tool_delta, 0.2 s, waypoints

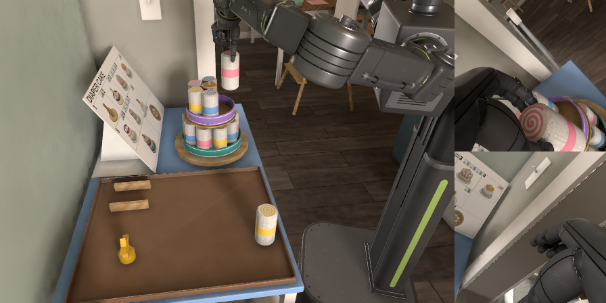R 126 273 1194, -25 97 6, -94 -26 22, 81, tips 13 -10 103, 18 89 104, 3 89 105, -11 90 102, -24 88 86. L 8 303 858, 1 100 0, 19 -1 -98, 42, tips 12 -12 104, 20 -66 105, 5 -66 105, -9 -36 47, -18 -35 42. Base. Camera 1447, 0 59 81, 100 0 0

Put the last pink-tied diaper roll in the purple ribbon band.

R500500500501500500500 L493437514500499512486t501487498i499507499m500506499r500500501l501501501 B500500499
